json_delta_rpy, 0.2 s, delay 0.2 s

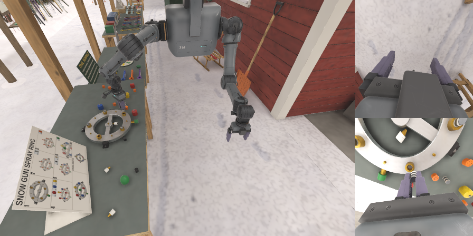R 222 -513 97, 0 0 -100, -74 -68 0, 15. L 543 206 48, 0 0 -100, 0 -100 0, 94. Base. Camera 1157 -175 832, -73 4 -69, 8 100 -3

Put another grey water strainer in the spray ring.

{"right": {"position": {"x": 0.7, "y": -0.7, "z": -0.5}, "rotation": {"roll": 0.1, "pitch": 0.1, "yaw": 0.0}, "grip": 0.14}}
